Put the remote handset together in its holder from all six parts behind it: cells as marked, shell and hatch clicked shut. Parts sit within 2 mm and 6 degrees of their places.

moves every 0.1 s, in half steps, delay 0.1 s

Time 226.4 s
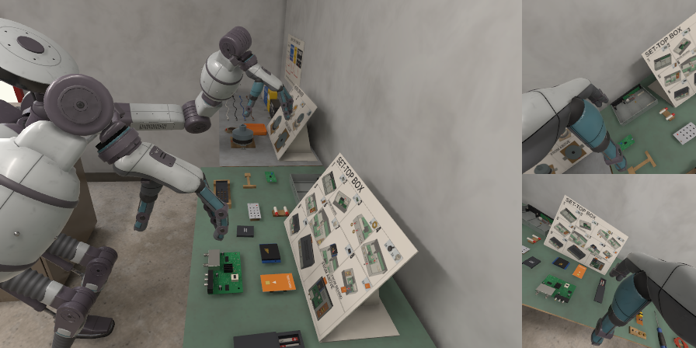C530 R468591360501600500600499502119t521486652i530630654m506630655e381613300 L510588512500600500400500499119t521513652i530370654m506370654e434616572

hold
Li499500500m500502500
Li497500500m500524498
Li494500500m500554482
Li493500499m502565454
Lm503545449
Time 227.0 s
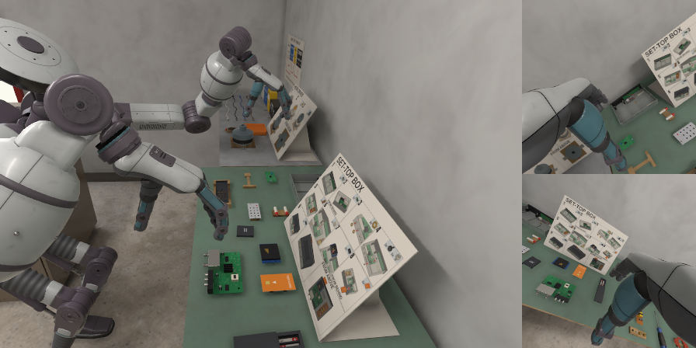C530 R468591360501600500600499502119t521486652i530630654m506630655e381613300 L510588512500600500400500499108t521514652i526370653m505400650e434616572

Lm502518466
hold
Lm500502492
Li500501500m500501494
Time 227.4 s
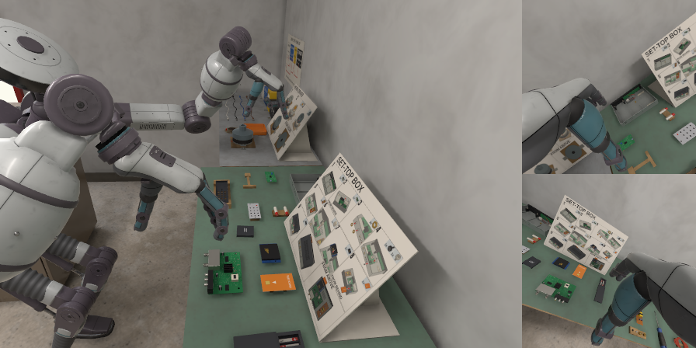C530 R468591360501600500600499502119t521486652i530630654m506630655e381613300 L510588512500600500400500499084t521514652i522374654m508445599e434616572

L498512490500494500500t500497501i500504501e497496507
L494530470500486500500t500493501i500505500e493486517
L490550448500470500500t500490501i499501499e494474516
L489564432500450500500t500494500e502462503
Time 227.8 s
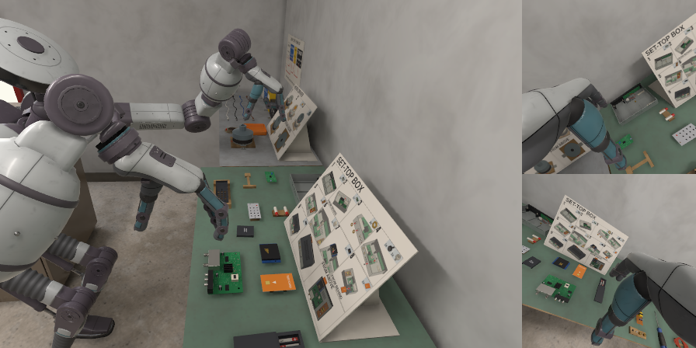C530 R468591360501600500600499502119t521486652i530630654m506630655e381613300 L509590511500600500400500496078t521512652i522381656m508446593e434615574

L487572426500438500500t500496500i500496498e508436497
L488568430500432500500i500495498e508398494
L488560438499432498500i500495498e507364485
L489558442497428500500t500497500i500493498e510352461
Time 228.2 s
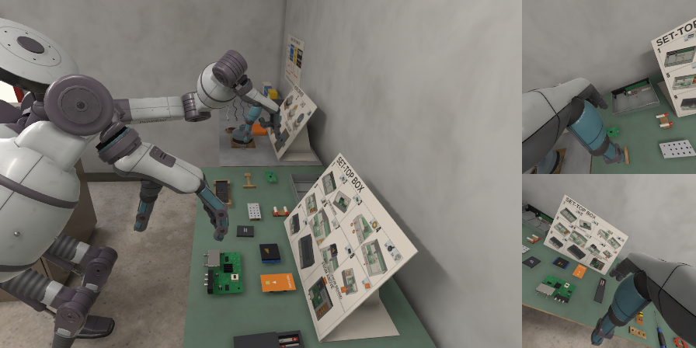C530 R468591360501600500600499502119t521486652i530630654m506630655e381613300 L507605496499600501410500456067t522503653i522386657m508446593e435602574

L489562442498424501500t500488501i500502500m500500497e514360436
L489568439500420500500t500501500i500494498m500499500e518376407
L491572438500418500500t500504500i500494498m500500501e521400387
L491582438500416500500i500491497e524436378
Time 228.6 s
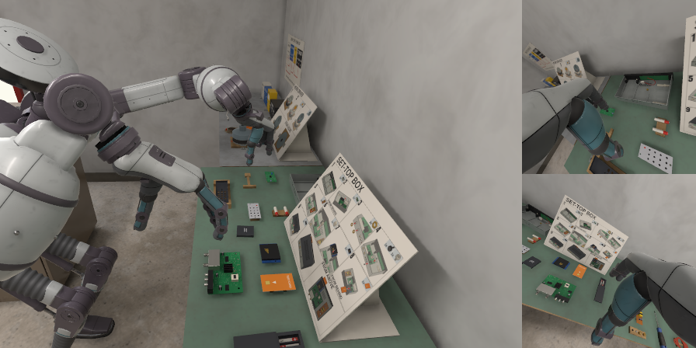C530 R468591360501600500600499502119t521486652i530630654m506630655e381613300 L505616485499600500439499421058t522496654i522389658m508446592e437574562

L491592438500416500500i499494498e528472373
L490596444500428500500i499494498e524492388
L491592452500446500500e512484406
L493576469500468500500t500491501i500499500m500500498e503480432
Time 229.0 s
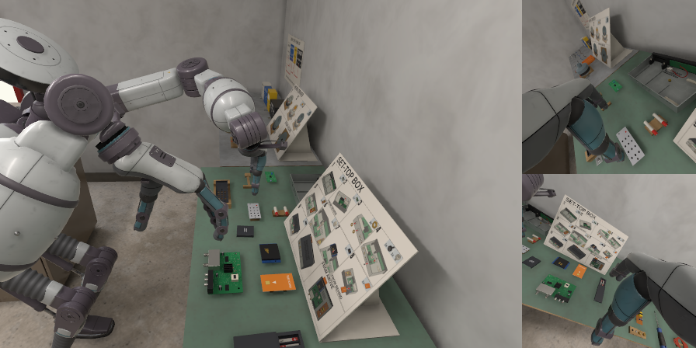C530 R468591360501600500600499502119t521486652i530630654m506630655e381613300 L503636471500600500498500400066t522502654i522386657m508446593e443566538

L496554481t501478501i501513501m500500496e498478455
L498532490t501466499i502527501e497484475
Li502525499m500500496
Lt499521499i499479497m500500503
